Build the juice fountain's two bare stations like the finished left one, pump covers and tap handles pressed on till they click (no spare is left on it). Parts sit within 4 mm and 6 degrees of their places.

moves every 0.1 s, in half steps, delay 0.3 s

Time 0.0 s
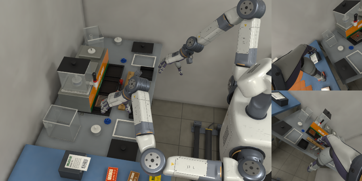C546 R551786554500600500401500517096t515488623i521606624m504606625r487607622l472604602e627676538 L480774477500600500598500483096t515512623i521394624m504394625r487393622l472396602e519752394

hold
B500498502
B500494507
B500489514
B500483522
B500476529
B499470536
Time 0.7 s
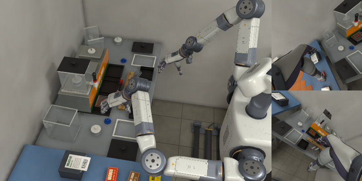C546 R549786554500600500401500516096t515488623i521606624m504606625r487607622l472604602e626676539 L480774476500600500599500484096t515512623i521394624m504394625r487393622l472396602e520752394

B497465542
B496459548
B495454553
B492448559
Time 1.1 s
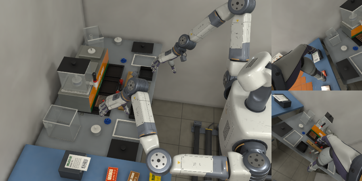C546 R540786557500600500400500507096t515488623i521606624m504606625r487607622l472604602e619676547 L478774472500600500600500493096t515512623i521394624m504394625r487393622l472396602e524752395

B488444564
B485440567
B481437571
B477435574
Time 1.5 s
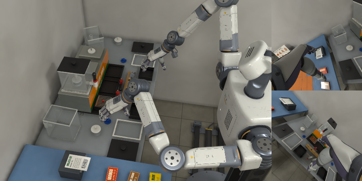C546 R526786560500600500400500490096t515488623i521606624m504606625r487607622l472604602e606676563 L479774467500600500600500509096t515512623i521394624m504394625r487393622l472396602e536752398

B472433577
B468434577
B464435577
B460437578
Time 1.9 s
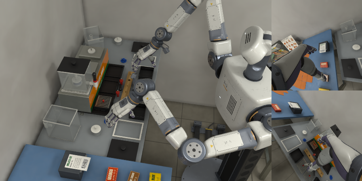C546 R513786563500600500405500469096t515488623i521606624m504606625r487607622l472604602e590676582 L486774462500600500595500530096t515512623i521394624m504394625r487393622l472396602e556752406

B457440578
B455444577
B453449575
B452454572
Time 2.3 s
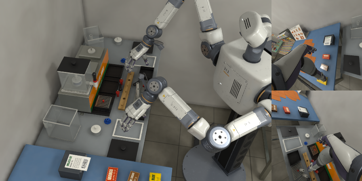C546 R505786564500600500414500449096t515488623i521606624m504606625r487607622l472604602e575676599 L502774459500600500586500551096t515512623i521394624m504394625r487393622l472396602e582752420

B454460567
B456465562
B459471558
B461475554
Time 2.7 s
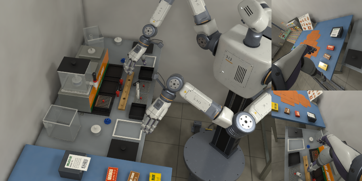C546 R505786561500600500428500431096t515488623i521606624m504606625r487607622l472604602e564676611 L525773458500600500573500569096t515512623i521394624m504394625r487393622l472396602e611752438

B465480548
B469483543
B474487536
B479491529
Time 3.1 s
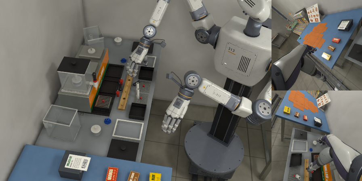C546 R509786557500600500440500420096t515488623i521606624m504606625r487607622l472604602e558676617 L545774459500600500560500580096t515512623i521394624m504394625r487393622l472396602e634752455

B484494522
B489496515
B494497508
hold
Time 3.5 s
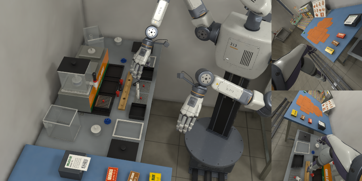C546 R513786554500600500449500414096t515488623i521606624m504606625r487607622l472604602e555676619 L560773461500600500552500586096t515512623i521394624m504394625r487393622l472396602e649752466

hold
hold
hold
hold
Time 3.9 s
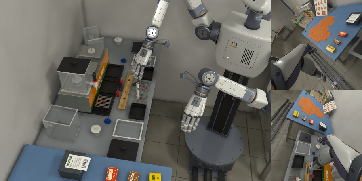C546 R514786553500600500450500413096t515488623i521606624m504606625r487607622l472604602e555676619 L562773461500600500550500587096t515512623i521394624m504394625r487393622l472396602e653752469

hold
hold
hold
hold
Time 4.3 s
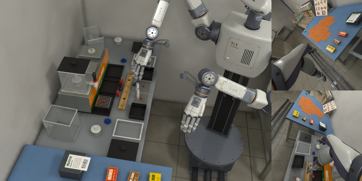C546 R514786553500600500450500413096t515488623i521606624m504606625r487607622l472604602e555676619 L563774461500600500550500587096t515512623i521394624m504394625r487393622l472396602e653752469

hold
R500504500 L500504500
R500514500e500514500 L500514500e500514500
R500530500e502530499 L500530500e500530500
R500544500e500544500 L500544500e500544500
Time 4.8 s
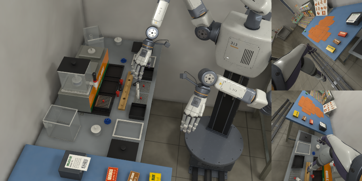C546 R514786553500600500450500413096t515488623i521606624m504606625r487607622l472604602e555676619 L563774461500600500550500587096t515512623i521394624m504394625r487393622l472396602e653752469

R500554500e492552502 L499554498e502550499
R500554500e490552502 L500554500e502550499
R500550500e494548501 L500550500e500548500
R500544500e500544500 L500544500e500544500
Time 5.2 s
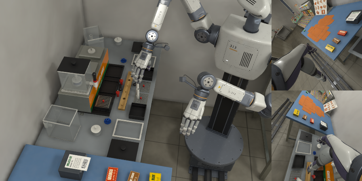C546 R514793553500600500450500413096t515488623i521606624m504606625r487607622l472604602e554681619 L562780461500600500550500587096t515512623i521394624m504394625r487393622l472396602e653757469

R500542500e502544499 L500544500e500544500
R500542500e502544499 L500542500e500544500
R500542500e502544499 L500542500e500544500
R500542500e502544499 L500542500e500544500
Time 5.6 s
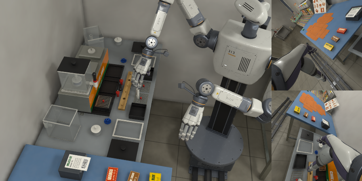C546 R514803553500600500450500413096t515488623i521606624m504606625r487607622l472604602e553691620 L562790461500600500550500587096t515512623i521394624m504394625r487393622l472396602e653767469

R500544500e500544500 L500544500e500544500
R500544500e500544500 L500544500e500544500
R500540500e504542498 L500540500e500542500
R500530500e512534497 L500530500e498534501
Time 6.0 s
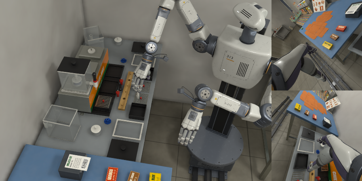C546 R514811553500600500450500413096t515488623i521606624m504606625r487607622l472604602e553700620 L562799461500600500550500587096t515512623i521394624m504394625r487393622l472396602e653775469

Re512518497
hold
hold
hold
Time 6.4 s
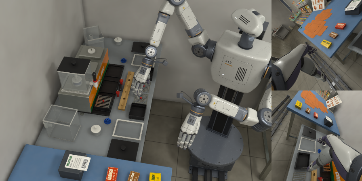C546 R514818553500600500450500413096t515488623i521606624m504606625r487607622l472604602e554708619 L562806461500600500550500587096t515512623i521394624m504394625r487393622l472396602e653784469

hold
hold
L500502500
R501504493498498501500
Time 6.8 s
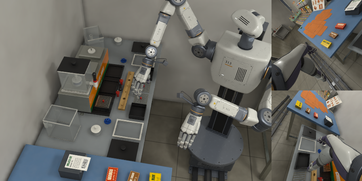C546 R514818553500600500450500413096t515488623i521606624m504606625r487607622l472604602e555708619 L562806461500600500550500587096t515512623i521394624m504394625r487393622l472396602e653784469

R504506480496496502500
R506510466495492503500
R512514450494490505500
R515516438492488506500
R521518428487488506500e444548502
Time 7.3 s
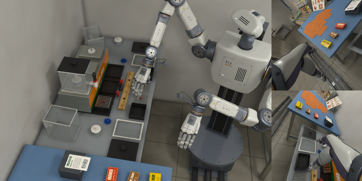C546 R514819551500600499451499413096t515488623i521606624m504606625r487607622l472604602e553709620 L563806461500600500550500587096t515512623i521394624m504394625r487393622l472396602e653784469

R523514423486488507500e436562510
R529512420486488507500e433572514
R528506423486490509500e433580512
R527500425484494508500e433592516
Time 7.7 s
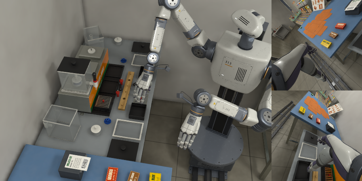C546 R517821540496600493458492409096t515488623i521606624m504606625r487607622l472604602e545715618 L562806461500600500550500587096t515512623i521394624m504394625r487393622l472396602e653784469

R523492436486498507500e439602520
R516488450489502505500e446610526
R510484464493504503500e455616530
R500482482496508502500e464620532
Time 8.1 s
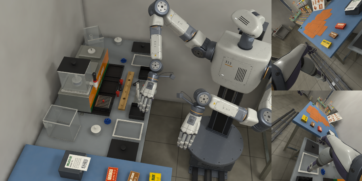C546 R522823524492598483465481408096t515488623i521606624m504606625r487607622l472604602e532730621 L562806461500600500550500587096t515512623i521394624m504394625r487393622l472396602e653784469

R492482502500510500500e476620542
R483484521504510498500e488620545
R476486538506510495500e501614548
R474490552510510493500
